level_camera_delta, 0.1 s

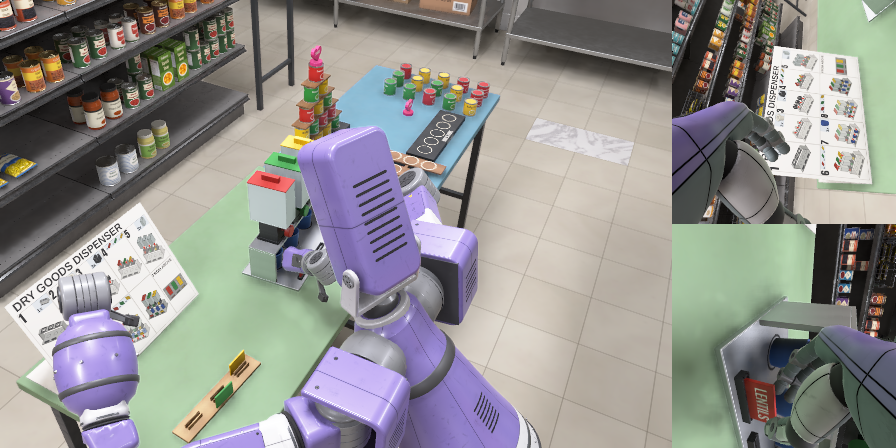R -61 1192 1294, 22 60 77, -97 5 23, 24, tips 15 26 124, 24 65 125, 6 65 125, -10 42 60. L -450 882 767, -41 91 -6, 14 0 -99, 68, tips 15 -5 125, 24 -88 125, 7 -88 125, -10 -40 66. Base. Camera 1248, 2 63 78, 100 -3 0

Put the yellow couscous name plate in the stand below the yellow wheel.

R503472498494495501504t500499500i500503499m500503500r500499505 L500500500500500500501t500500500i500500500m500500500r500500499 B500500500
